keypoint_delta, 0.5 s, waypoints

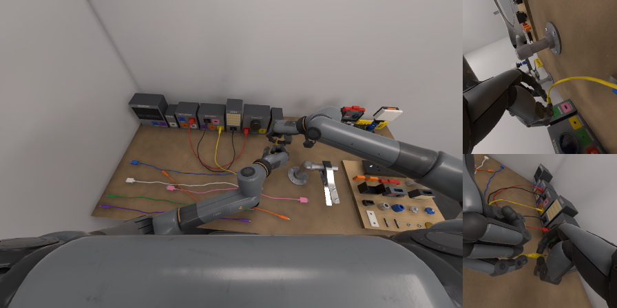R 194 545 400, -7 100 1, -81 -6 59, 0, tips 17 35 107, 25 54 109, 6 45 64, -14 43 56. L 172 519 351, 7 32 95, -100 1 7, 14, tips 25 -24 124, 26 -75 124, 6 -35 76, -12 -33 68. Base. Head 0 58. Camera 1441, 0 85 53, 100 0 0

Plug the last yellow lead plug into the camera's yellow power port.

R500500500504500498497500503t503510496i499489492m500500500r500500500 L505510506507490503507489502t500500500i500500501m500499500r500500499 B500500500
